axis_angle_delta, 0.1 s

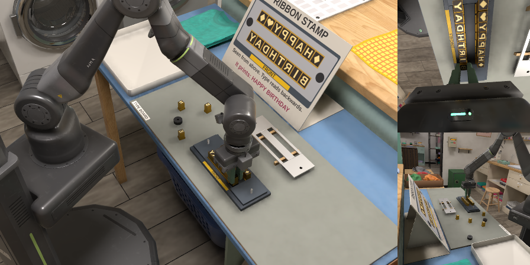R 243 -473 64, 0 0 -100, 92 -40 0, 15. Base. Camera -471 -849 1072, 57 39 -72, 56 -83 -1

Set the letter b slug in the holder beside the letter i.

position: 0.0 0.0 -0.6; gripper: 0.0
base: 0.0 0.0 0.0
